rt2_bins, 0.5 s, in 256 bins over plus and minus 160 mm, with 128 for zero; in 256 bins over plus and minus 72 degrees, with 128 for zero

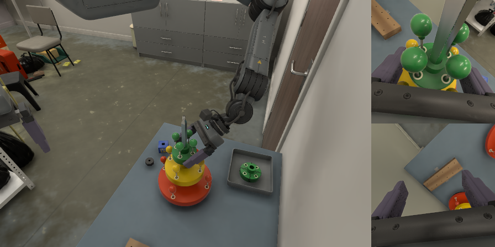R 376 -380 1149, 0 0 -100, 0 100 0, 94. L 406 -27 938, -28 -77 -57, -94 34 0, 90. Base. Camera 744 -276 1429, -59 45 -67, 61 79 -1

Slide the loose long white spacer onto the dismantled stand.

0 128 128 128 128 128 128 0 135 146 142 128 128 128 0 128 128 128
